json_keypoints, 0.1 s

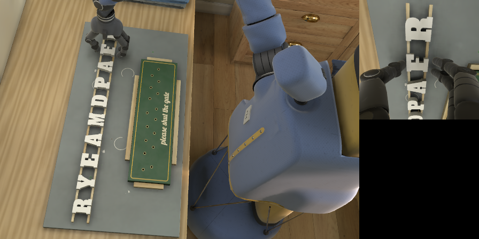R 676 -297 46, -3 0 -100, -100 2 3, 62, tips 0 -43 177, 15 42 178, -15 42 178. Base. Camera 525 627 1268, -10 -47 -88, -99 -5 13
{"arm": {"points": [679.0, -296.1, 165.6, 717.1, -297.4, 44.5, 634.7, -295.9, 46.7], "thumb": [0.0, -43.4, 176.7], "index": [15.2, 41.6, 177.9], "middle": [-15.2, 41.6, 177.9]}, "base": [0.0, 0.0, 0.000]}

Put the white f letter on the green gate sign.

{"arm": {"points": [678.3, -296.7, 157.3, 711.8, -297.9, 36.4, 638.8, -296.5, 38.2], "thumb": [0.0, -38.3, 176.7], "index": [15.2, 36.5, 177.9], "middle": [-15.2, 36.5, 177.9]}, "base": [-0.1, 0.1, 0.000]}
